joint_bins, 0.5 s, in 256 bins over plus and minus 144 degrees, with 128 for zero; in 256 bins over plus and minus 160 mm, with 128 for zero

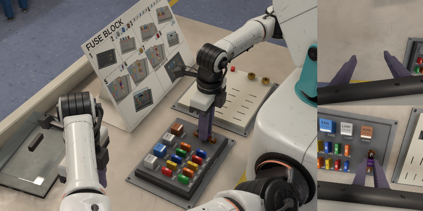R joints 83 30 -84 117 -94 95 79, 365 -80 37, 0 0 -100, 13 -99 0, 18. L joints 134 67 -123 113 -72 91 60, 391 334 146, 0 -1 -100, 32 -95 0, 80. Torso joints 301. Base. Camera -100 726 953, 46 -59 -66, -79 -62 0

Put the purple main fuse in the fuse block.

128 128 128 128 127 128 128 65 128 128 128 128 128 128 128 160 128 128 128 128
